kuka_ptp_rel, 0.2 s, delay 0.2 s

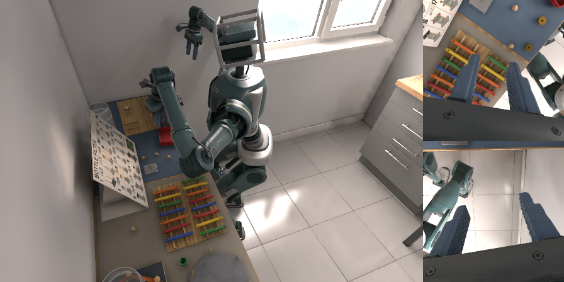R joints 118 72 -68 121 -57 115 20, 301 -288 340, 13 11 -98, 64 -77 0, 60. L joints 136 73 -90 120 -55 110 16, 303 287 340, 13 -11 -98, -65 -76 0, 32. Torso joints 333. Base. Camera 20 1037 979, 9 -72 -69, -99 -14 2

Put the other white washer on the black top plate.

R: PTP_REL {A1 -0.09, A2 0.17, A3 -0.02, A4 -0.05, A5 -0.09, A6 -0.02, A7 -0.24}
L: PTP_REL {A1 -0.01, A2 -0.22, A3 -0.01, A4 -0.03, A5 0.02, A6 -0.06, A7 0.14}
SET_base({forward 5.7, left 10.9, turn_left 6.61})
